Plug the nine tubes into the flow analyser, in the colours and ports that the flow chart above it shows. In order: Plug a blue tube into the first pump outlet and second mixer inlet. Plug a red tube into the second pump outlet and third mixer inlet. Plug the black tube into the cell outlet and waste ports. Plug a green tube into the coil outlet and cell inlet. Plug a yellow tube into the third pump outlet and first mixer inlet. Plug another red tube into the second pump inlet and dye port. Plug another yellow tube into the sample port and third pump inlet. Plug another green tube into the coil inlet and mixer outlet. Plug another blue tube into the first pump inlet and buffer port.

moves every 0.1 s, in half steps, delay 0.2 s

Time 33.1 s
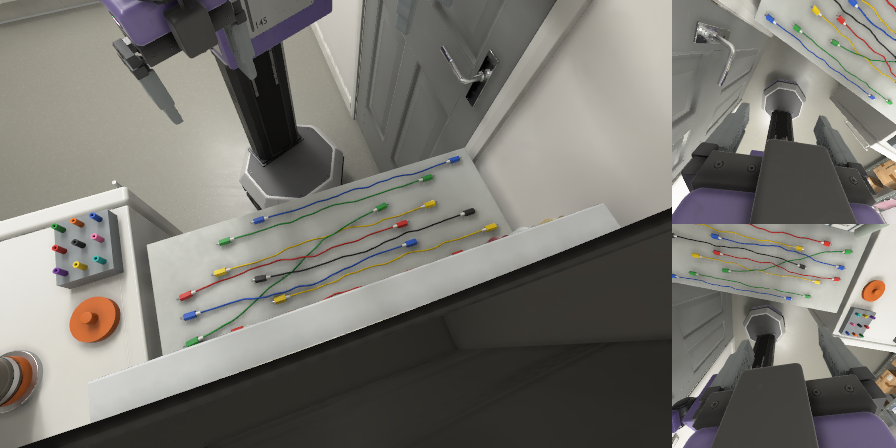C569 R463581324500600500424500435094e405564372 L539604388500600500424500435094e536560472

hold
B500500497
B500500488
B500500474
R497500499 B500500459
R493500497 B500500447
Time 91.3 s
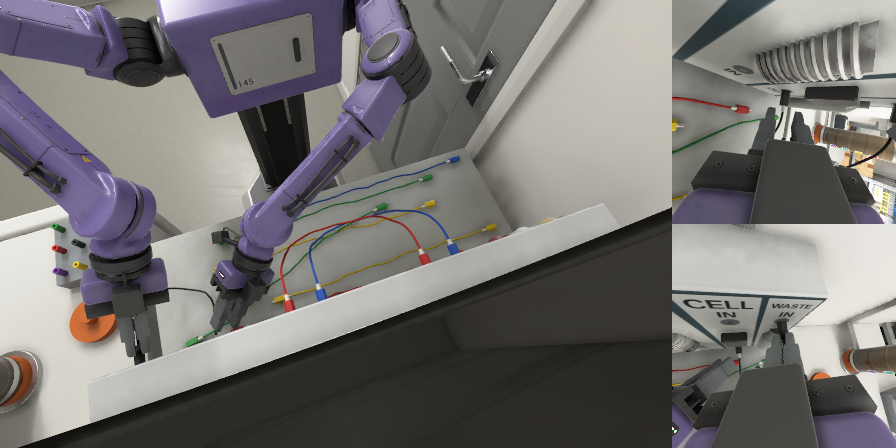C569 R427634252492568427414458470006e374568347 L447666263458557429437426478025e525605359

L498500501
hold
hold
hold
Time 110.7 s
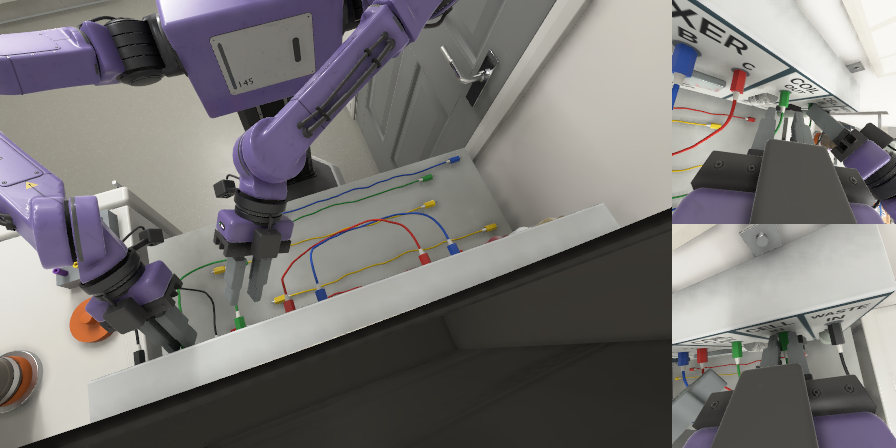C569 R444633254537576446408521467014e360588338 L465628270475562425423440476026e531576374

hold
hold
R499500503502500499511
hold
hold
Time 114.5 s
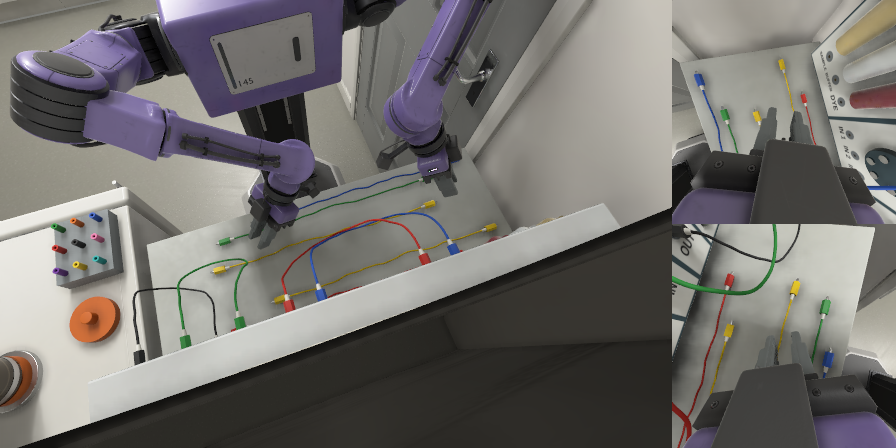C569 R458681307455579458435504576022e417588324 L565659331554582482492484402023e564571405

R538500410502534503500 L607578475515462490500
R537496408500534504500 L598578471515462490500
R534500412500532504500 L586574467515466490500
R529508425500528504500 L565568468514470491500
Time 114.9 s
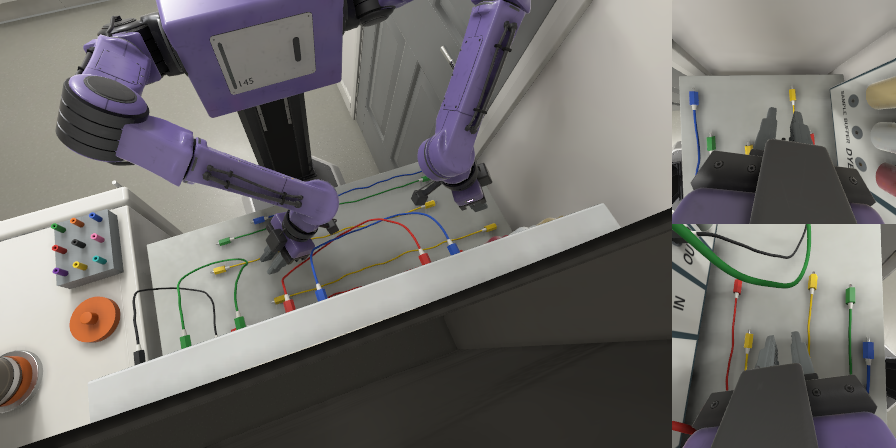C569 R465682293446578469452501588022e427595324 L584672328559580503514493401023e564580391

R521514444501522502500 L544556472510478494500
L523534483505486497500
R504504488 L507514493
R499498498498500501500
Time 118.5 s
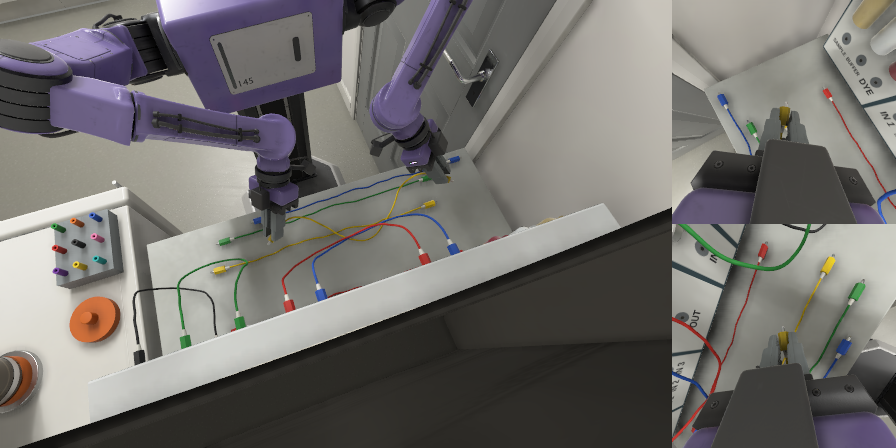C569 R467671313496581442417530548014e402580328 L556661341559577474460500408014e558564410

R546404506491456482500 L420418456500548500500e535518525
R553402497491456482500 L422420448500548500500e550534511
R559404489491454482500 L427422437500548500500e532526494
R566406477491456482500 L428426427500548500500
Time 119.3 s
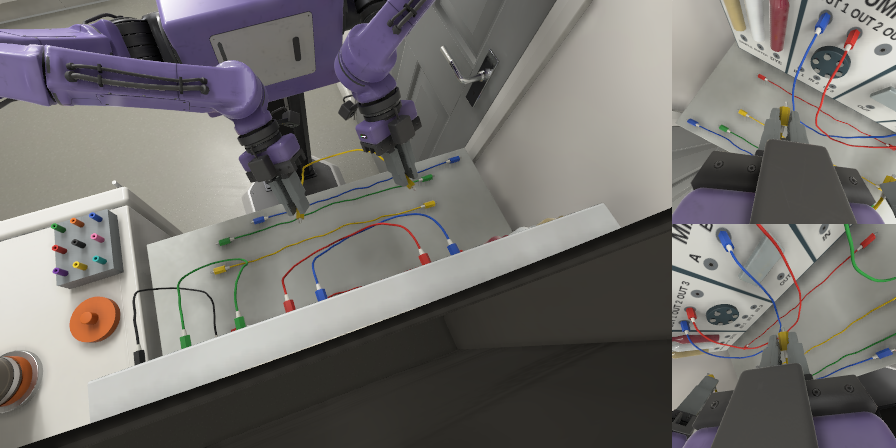C569 R487639310544571444414551497014e382578332 L530635321537577447417500444014e562566411

R576478388495472489500 L463494367498530501500
R567492385496476490500 L478504372498526501500
R553500393496482490500 L492508387498520501500
R541504411496486493500 L505506407498516501500
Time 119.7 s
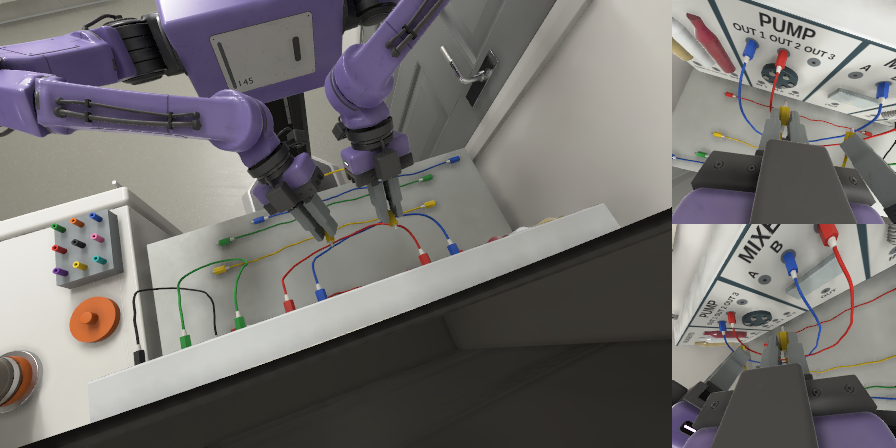C569 R500633292558565451420557480014e385585327 L522632299525577441408500461014e557569397

R527502438497492495500 L512504436
R514502465 L509502466
L504502488
hold
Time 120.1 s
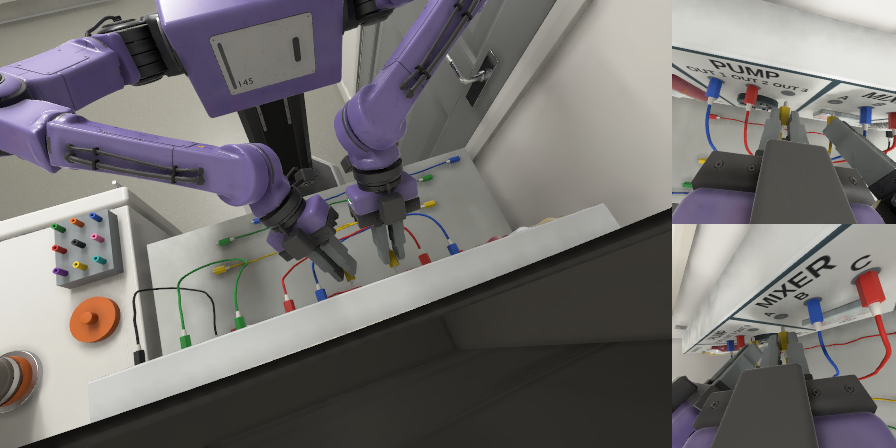C569 R506633280563562454423559474014e389589323 L523633286521577439405500467014e556574389

hold
hold
hold
hold
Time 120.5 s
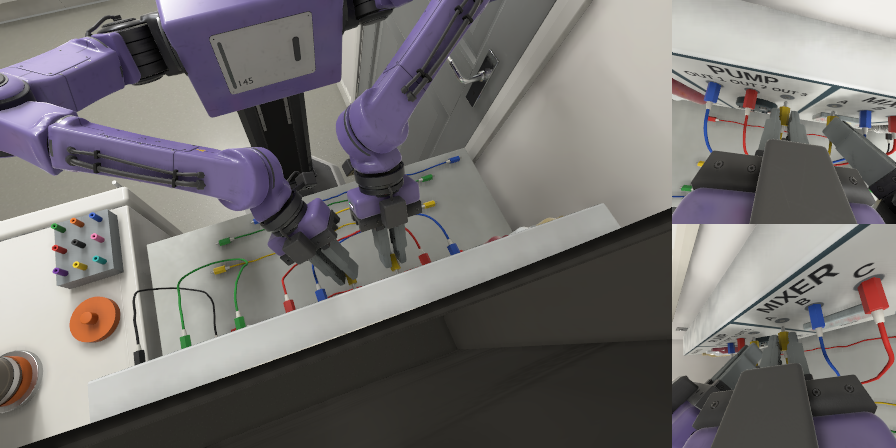C569 R506633280563562454423559474014e389589323 L523633286521576439405500467014e555574389

hold
hold
L500500500500502500500
L501500497
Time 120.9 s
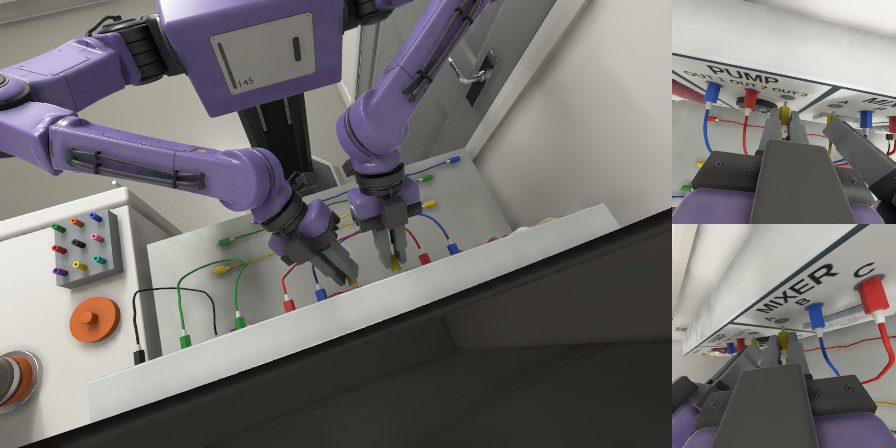C569 R506633280563562454423559474014e389589323 L523633286521576439406500467014e555574389

L501500494503502501500
L503500489
L505500482500500500500
L509500473497500499500
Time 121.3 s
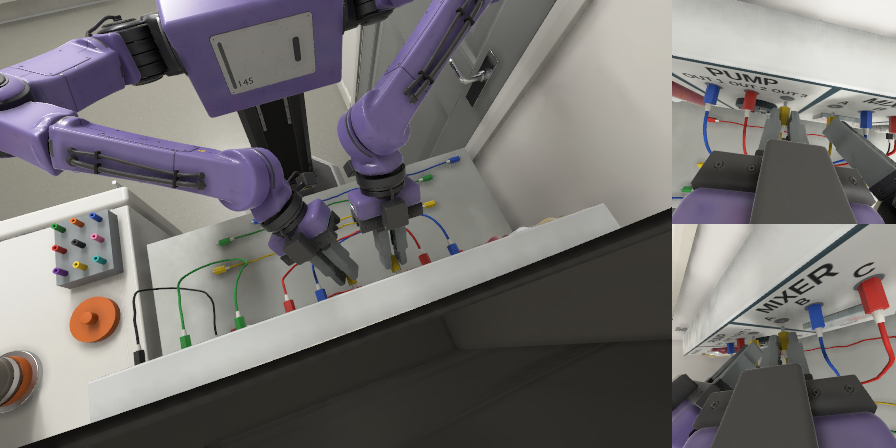C569 R506633280563562454423559474014e389589323 L524633285520577440405500468014e555574388

L513502468494500499500
L518502461493500497500
L522504453
L522504453492500498500
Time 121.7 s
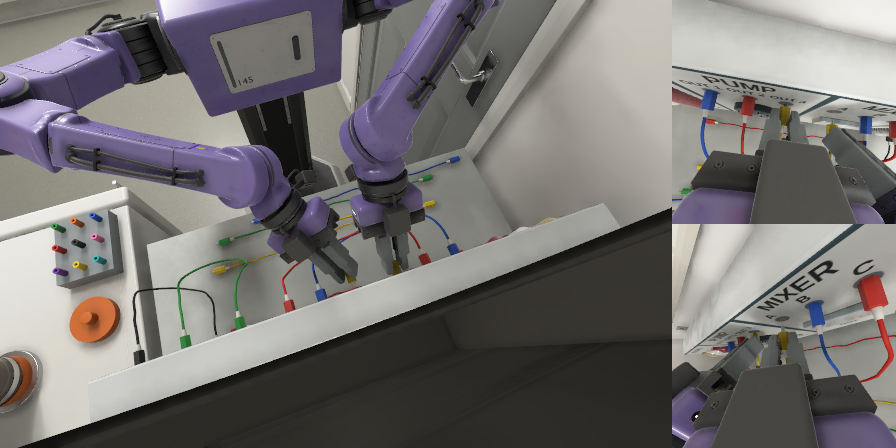C569 R505633281563562454423559474014e390589323 L524633283520577440405500468014e555576386

L520504457492500498500
hold
hold
hold
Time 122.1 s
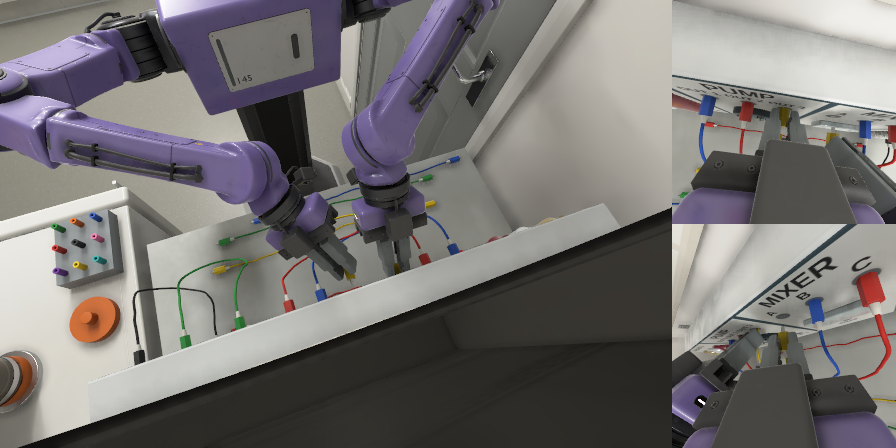C569 R505632282564562454424559474014e389589323 L525633281520577439405500469015e554577385

hold
hold
L511504479496500498500
L505502492499500498500
L502502499500500500500
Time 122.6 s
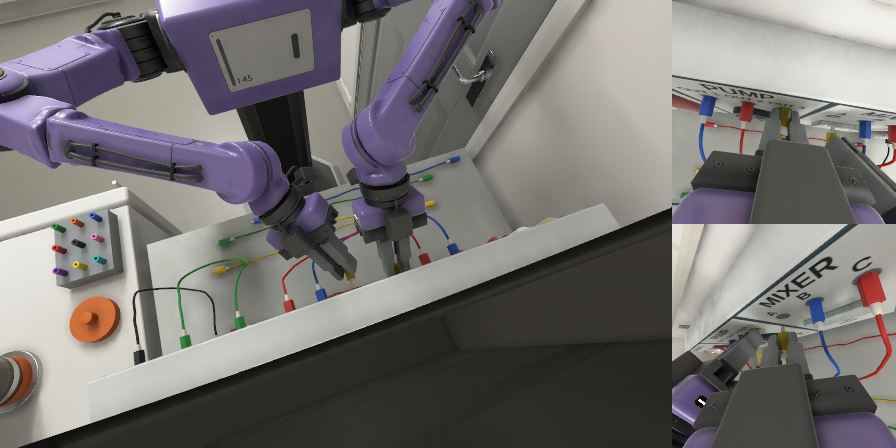C569 R505632281564562454424559474014e389589323 L525633281520577439405500469015e554576385

L499500503
hold
L499500503500502500511
R499498498500498500500
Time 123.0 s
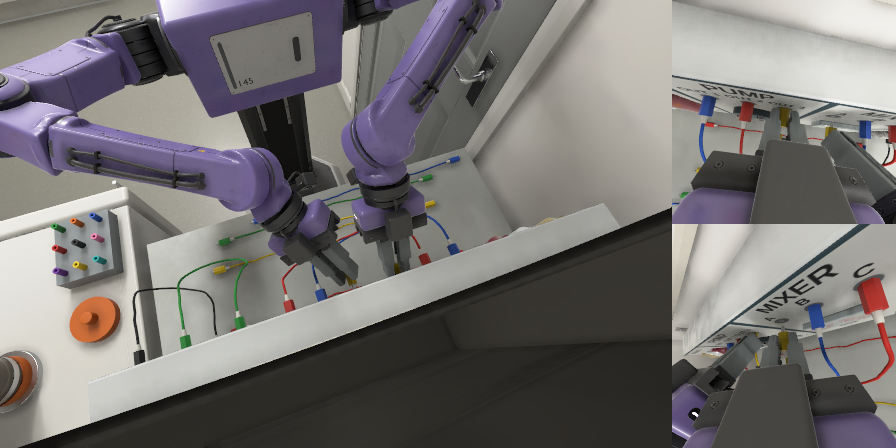C569 R506633279563562454423559474014e389589323 L525633281520577439405500469014e555575386

R500498493
R501500487
R504502481
R506504472499502498500
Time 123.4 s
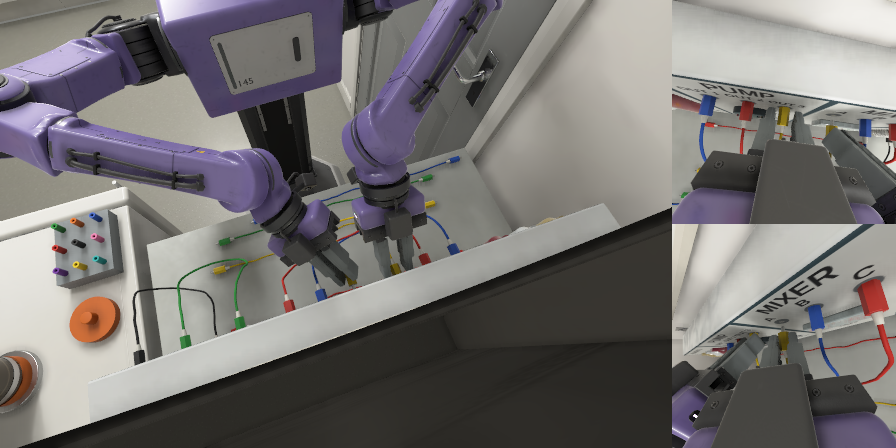C569 R506633279564562455424559474014e390590323 L524633282519577439405500470025e555575387

R508504464 L499496503
R508506457496504498500 L496488512
R510506449494506499500 L493480523
R510508449 L490472530
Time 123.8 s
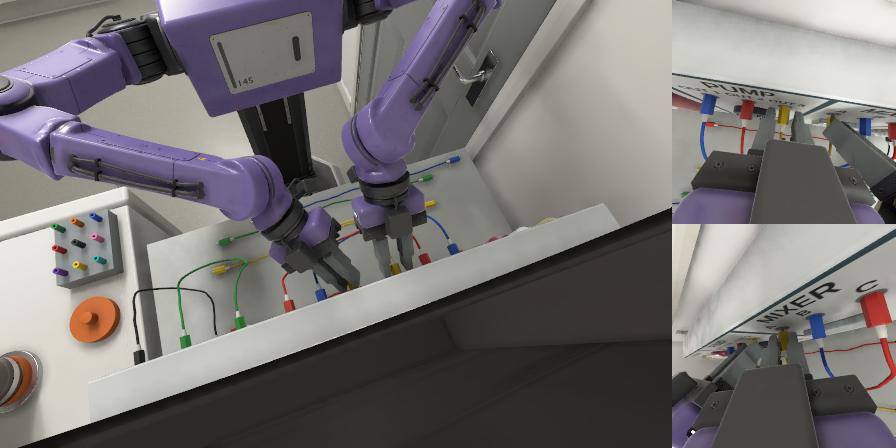C569 R507633277564562455424559473014e391591322 L524632283519577439405500470025e555575387

L490470532
L494480520
L501496502
hold
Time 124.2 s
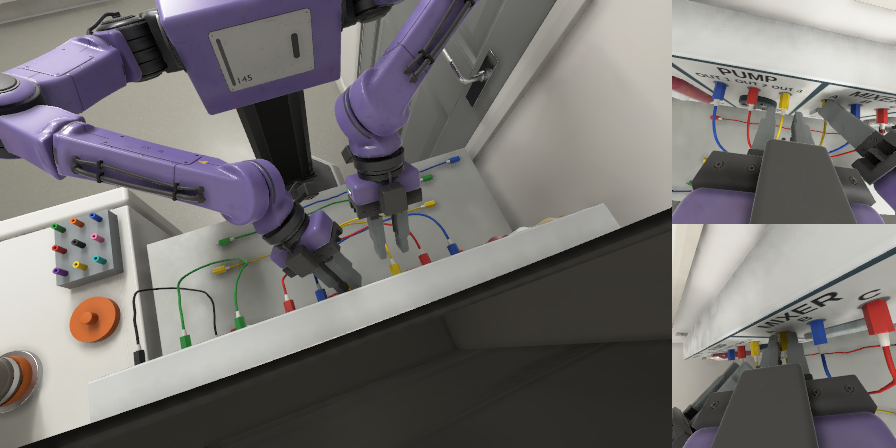C569 R507633275564562455424559473014e392592322 L522626290519576438405500470025e556572393

hold
hold
R504506476497504499500
R502502492500502500500
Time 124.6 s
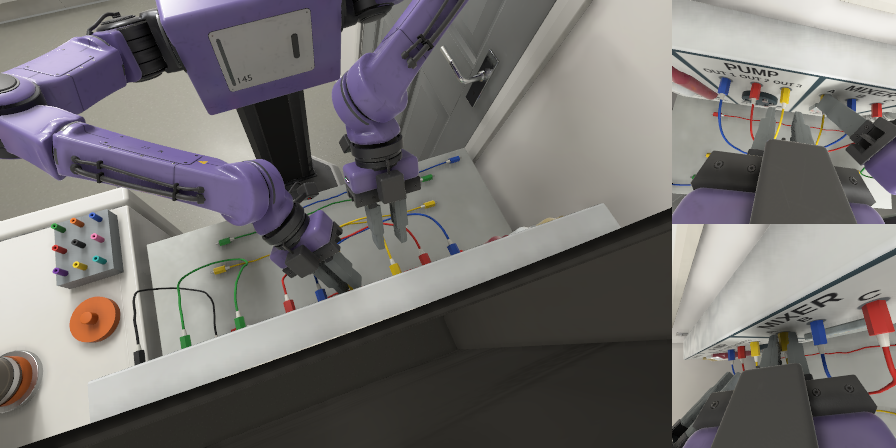C569 R507633275564562455424559473014e392592322 L521625291519577439405500470025e556571393

R502502499500500500500
R500502504
hold
R500502504500500500500
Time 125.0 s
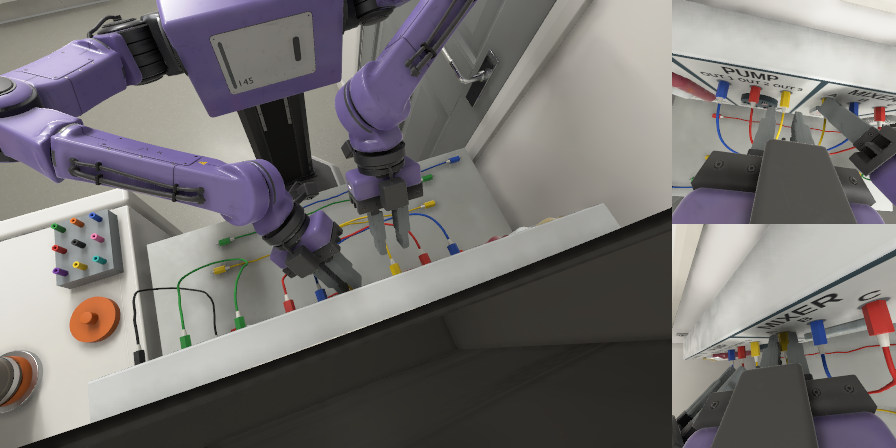C569 R507633275564562455424559473014e391591322 L522626289519577439405500470025e556571393

hold
hold
hold
Le481482507
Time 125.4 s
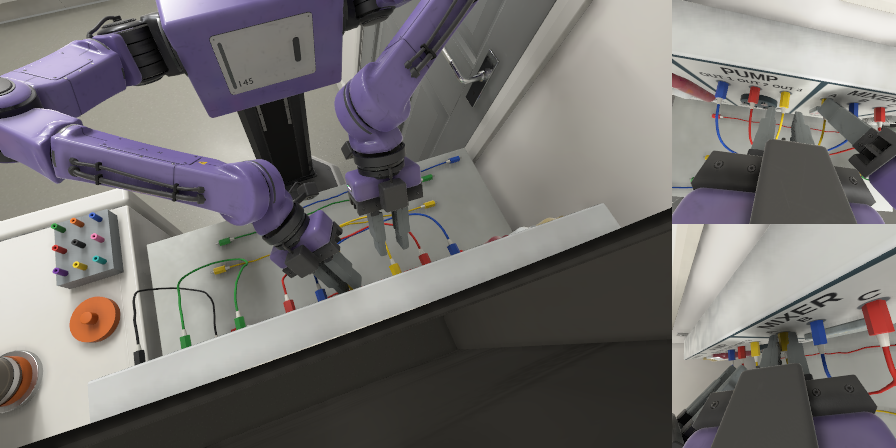C569 R507633275564562455424559473014e391591322 L522626289519577439405500470025e556571393

Le462466515
L498498501e445454521
Le437454521
Le442460517
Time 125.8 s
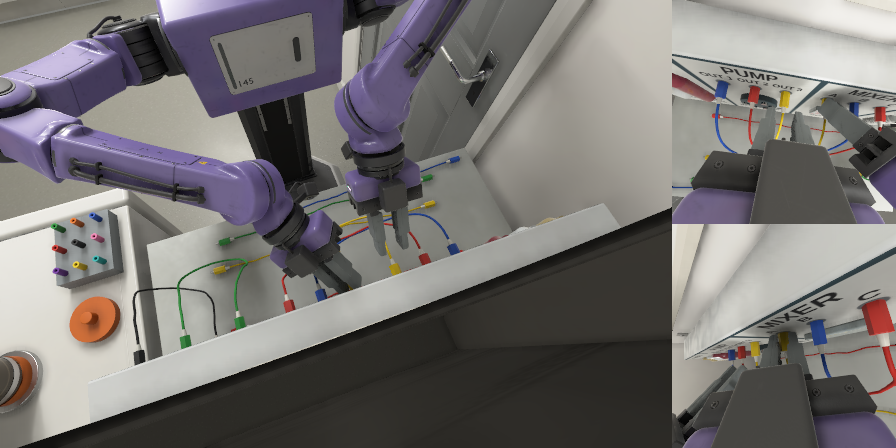C569 R507633275564562455424559473014e391591322 L522626289519577439405500470025e551567395

hold
hold
hold
L501500502
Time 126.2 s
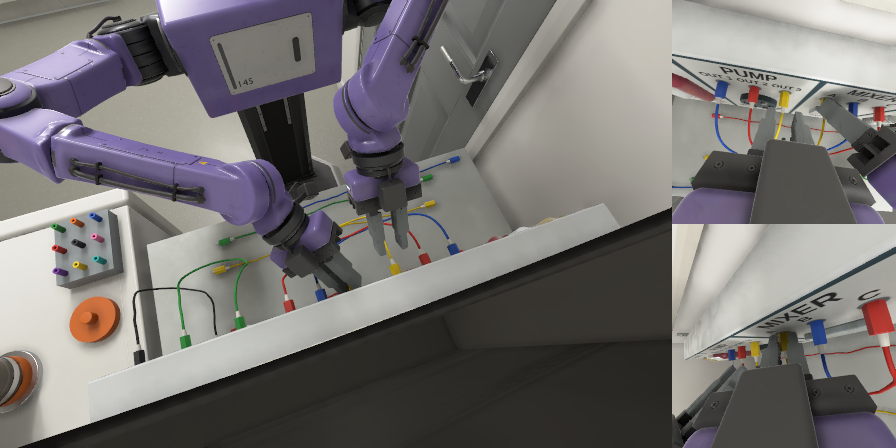C569 R507633275564562455424560473014e391591322 L522626289519577439405500469025e544562397

hold
hold
R498498501500500500500
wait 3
R499500503500500500511
R500500504
R500500504501498502500
hold
hold
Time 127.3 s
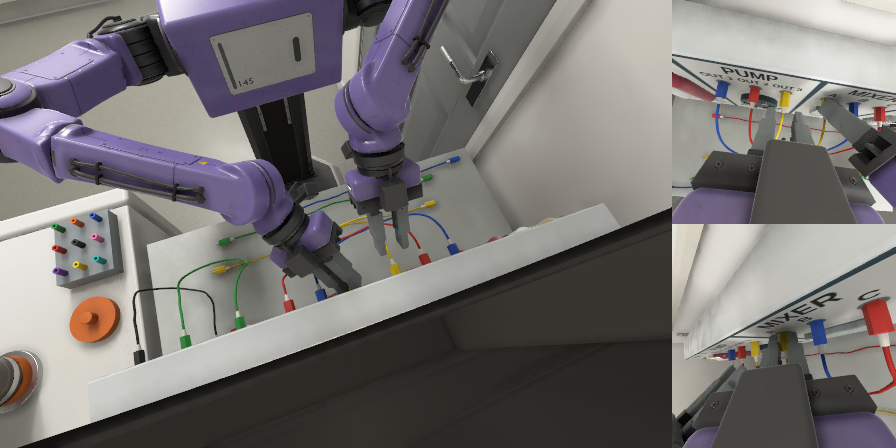C569 R507633275564562455424559473014e391591322 L522626289519577439405500470025e544562397

hold
R500500504500500500500
hold
hold
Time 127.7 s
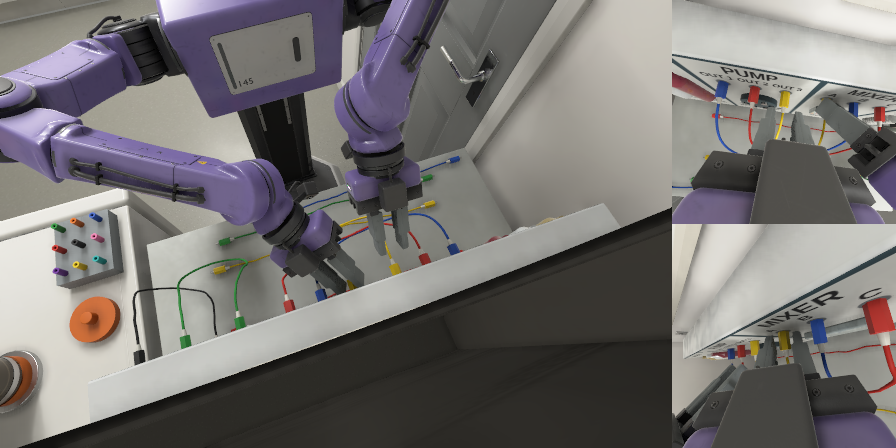C569 R507633276564562456424559473025e391591322 L522626290519577439405500470025e544562397

hold
L500498500
hold
R492492505 L499498503500498500500
R476478515500502500500
R458466531501508502500 L504500514498492501500
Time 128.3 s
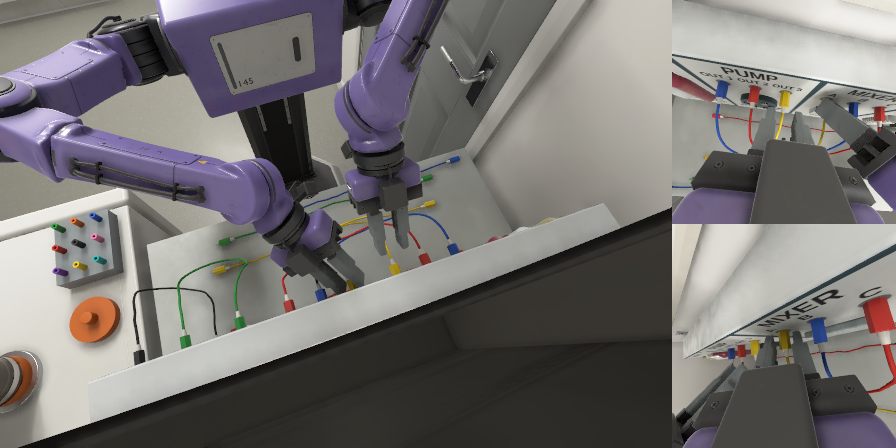C569 R507633276564562455424559473025e391591322 L522626290519577439405500470025e544562397

R443470552503518505500 L516500537497484502500
R437486573504530507500 L531502563495474503500
R432504583505540511500 L549510582493466504500
R428518585505544511497 L564520590493462504497e532490558
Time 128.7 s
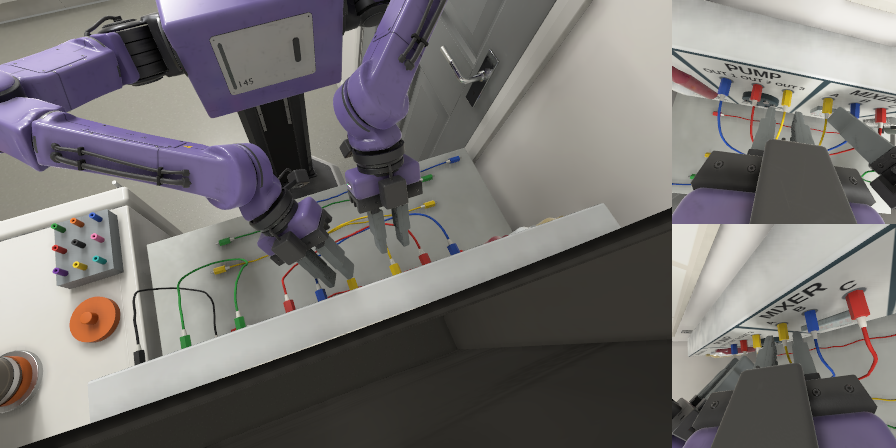C569 R500629281561564452422558478025e384586327 L523626293522577440407499464025e544560401

R427530579506548513500 L573532589493460504500e557510549
R425542573506548513500 L573542582493460504500e574526539
R425552564507548515500 L571550576492460503500e572534528
R421562559507548515500 L567554569492460503500e565536516
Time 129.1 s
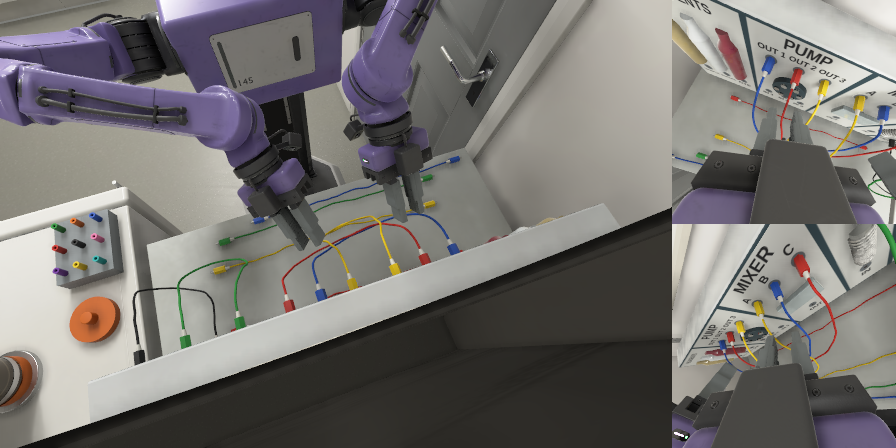C569 R488632296543568441416554500022e382578333 L534630308533575442417494445022e552560411

R419570551506548513500 L563560562494458502500e551532506
R416578543506548513500 L560566554495458503500
R414584533506548513500 L558576546493458504500
R412592522507550515500 L555582539493458504500
